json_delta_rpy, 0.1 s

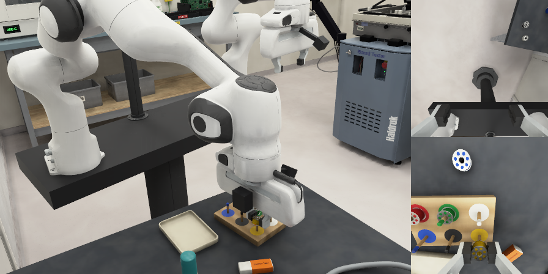R 766 -254 46, 1 0 -100, 100 0 1, 20. L 557 100 256, 0 0 -100, 0 -100 0, 80. Camera 1193 -709 516, -71 56 -42, 64 77 -6

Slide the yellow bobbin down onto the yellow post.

{"right": {"position": {"x": 1.2, "y": 0.2, "z": -2.6}, "grip": 0.12}, "left": {"position": {"x": 0.0, "y": 0.1, "z": 0.0}}}
